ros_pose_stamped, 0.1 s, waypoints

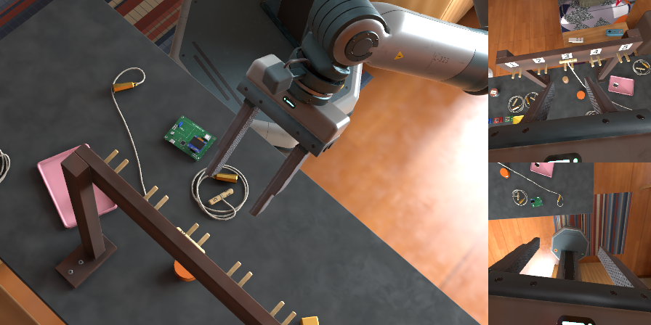R 436 72 575, 0 0 -100, 0 -100 0, 128. L 635 564 405, 57 12 -81, 21 -98 0, 66. Camera 927 816 1322, -32 -27 -91, -81 58 11
right_pose: {position: {x: 0.4361, y: 0.0719, z: 0.5750}, orientation: {x: 1.000, y: 0.000, z: -0.001, w: 0.001}}
right_gripper: {position: 0.1280}
left_pose: {position: {x: 0.6349, y: 0.5645, z: 0.4050}, orientation: {x: -0.946, y: -0.100, z: -0.306, w: 0.033}}
left_gripper: {position: 0.0660}

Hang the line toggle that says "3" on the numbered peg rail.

right_pose: {position: {x: 0.4366, y: 0.0721, z: 0.5745}, orientation: {x: 1.000, y: 0.000, z: -0.001, w: 0.001}}
left_pose: {position: {x: 0.6043, y: 0.5581, z: 0.4130}, orientation: {x: -0.957, y: -0.102, z: -0.271, w: 0.026}}
